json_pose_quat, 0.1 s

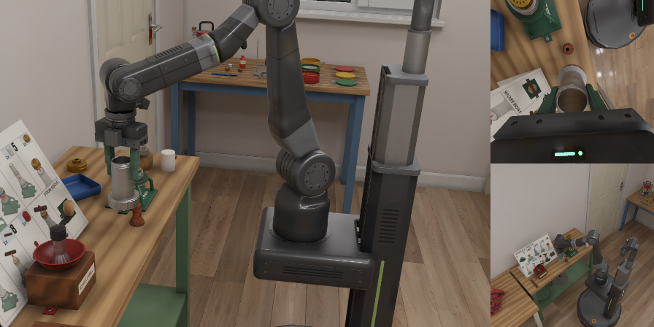R 482 176 173, 0 1 -100, -97 24 0, 51. Base. Camera 89 1390 737, 8 -92 -39, -99 -11 5
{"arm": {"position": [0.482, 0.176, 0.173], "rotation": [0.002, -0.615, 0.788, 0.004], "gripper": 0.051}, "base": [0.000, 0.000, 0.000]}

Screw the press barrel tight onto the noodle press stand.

{"arm": {"position": [0.490, 0.138, 0.201], "rotation": [0.000, -0.759, 0.651, 0.002], "gripper": 0.041}}
